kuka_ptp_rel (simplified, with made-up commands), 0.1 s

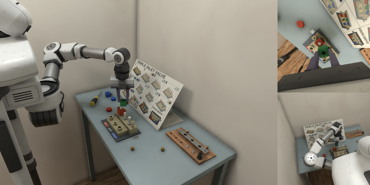R joints -75 110 72 126 64 91 -116, 597 37 143, 2 0 -100, 88 -48 2, 31. Torso joints 546. Base. Camera 208 -750 646, 46 76 -47, 86 -51 1

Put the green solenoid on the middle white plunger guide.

PTP_REL {A1 0.56, A2 0.74, A3 0.49, A4 0.50, A5 -0.28, A6 -1.08, A7 -7.43}
GRIP(24.2)
